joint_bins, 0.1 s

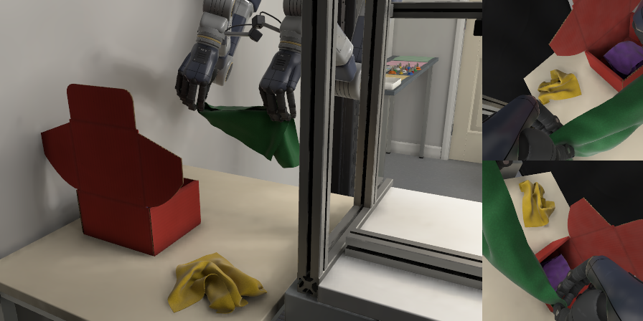R joints 4 42 -32 89 5 -107 8, 520 -112 282, -20 -31 -93, 94 21 -28, 1, tips 15 42 122, 21 56 124, 4 59 124, -12 55 122, -28 57 109. L joints -14 38 4 89 0 -105 7, 522 94 280, -28 -6 -96, -96 10 27, 0, tips 15 -38 126, 22 -52 126, 3 -49 126, -13 -47 121, -28 -49 110. Torso joints 742. Base. Camera 1452 559 549, -81 -49 -34, -51 86 -3

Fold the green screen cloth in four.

130 124 127 133 125 131 130 0 128 128 128 128 128 128 128 128 128 128 128 128 128 128 128 128 124 128 134 127 134 129 0 128 128 128 128 128 128 128 128 128 128 128 128 128 128 128 128 128 128 128
